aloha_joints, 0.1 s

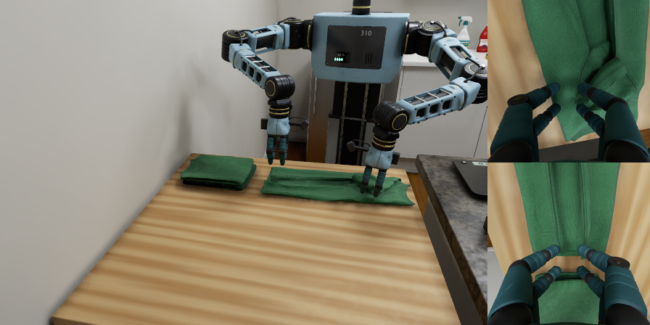R joints 88 35 -103 91 -95 73 -134, 513 -140 934, 6 1 -100, 98 20 6, 23, tips 19 -20 131, 19 20 131, -19 20 131, -19 -20 131. L joints 68 35 -83 81 -100 79 -133, 513 145 891, -5 -11 -99, -100 -2 6, 24, tips 19 20 131, 19 -20 131, -19 -20 131, -19 20 131. Torso joints 762. Base. Camera 1530 210 1425, -82 -38 -43, -41 91 -2
[1.192, 0.606, -1.452, 1.415, -1.746, 1.378, -2.328, 0.21, 0.019, 0.020, 0.131, 0.019, -0.020, 0.131, -0.019, -0.020, 0.131, -0.019, 0.020, 0.131, 1.529, 0.616, -1.803, 1.593, -1.663, 1.269, -2.344, 0.21, 0.019, -0.020, 0.131, 0.019, 0.020, 0.131, -0.019, 0.020, 0.131, -0.019, -0.020, 0.131, 0.762, 0.000, 0.000, 0.000]

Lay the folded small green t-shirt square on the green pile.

[1.218, 0.603, -1.454, 1.434, -1.747, 1.405, -2.382, 0.21, 0.019, 0.020, 0.131, 0.019, -0.020, 0.131, -0.019, -0.020, 0.131, -0.019, 0.020, 0.131, 1.529, 0.616, -1.803, 1.593, -1.663, 1.268, -2.344, 0.21, 0.019, -0.020, 0.131, 0.019, 0.020, 0.131, -0.019, 0.020, 0.131, -0.019, -0.020, 0.131, 0.762, 0.000, 0.000, 0.000]
